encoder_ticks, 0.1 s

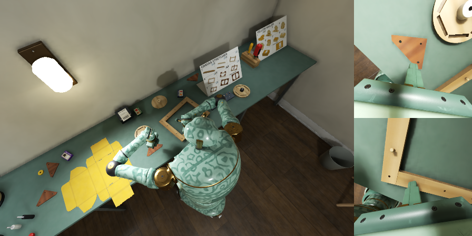R joints 87 31 -88 126 -143 114 14, 380 -86 821, 1 1 -100, 68 -73 0, 0. L joints 98 50 -91 128 -130 107 86, 414 190 856, 0 0 -100, 68 -74 -1, 0. Torso joints 220. Base. Camera -107 198 1999, 47 -21 -86, -53 -84 -9
3038,2399,1052,3486,420,3346,2206,0,3162,2619,1016,3500,568,3270,3023,0,220,0,0,2048

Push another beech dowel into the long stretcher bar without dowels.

3023,2401,1039,3476,409,3332,2205,1,3164,2617,1017,3497,570,3272,3021,0,219,0,0,2048
